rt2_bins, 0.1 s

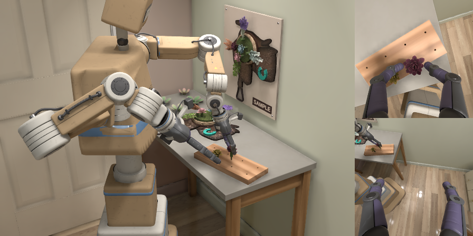R 263 -392 410, 53 42 -74, 61 -79 -2, 126, tips 0 -74 146, 0 74 147. L 401 155 111, 30 8 -95, 27 -96 1, 44, tips 0 31 146, 0 -30 146. Base. Camera 256 -1435 983, -4 91 -42, 100 3 -3

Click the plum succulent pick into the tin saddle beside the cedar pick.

0 128 128 128 128 128 128 0 128 128 128 128 128 128 126 142 139 128 128 139 195 128 128 128 128 128 128 128 128 128
